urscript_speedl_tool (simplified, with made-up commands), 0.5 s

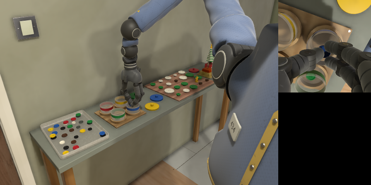R -52 537 1001, 0 100 0, 85 0 -53, 0, tips 0 -12 177, 15 9 177, -15 11 179. Base. Camera 612, -1 44 90, 100 3 0

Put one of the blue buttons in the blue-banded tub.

speedl(in_tool([0.005, -0.003, 0.005, 0.00, 0.00, 0.00]), a=5)
rq_move(228)
set_thumb([0.000, -0.026, 0.004])
set_index([0.000, 0.025, 0.003])
set_middle([0.000, 0.026, 0.002])
set_base([0.000, 0.000, 0.000])
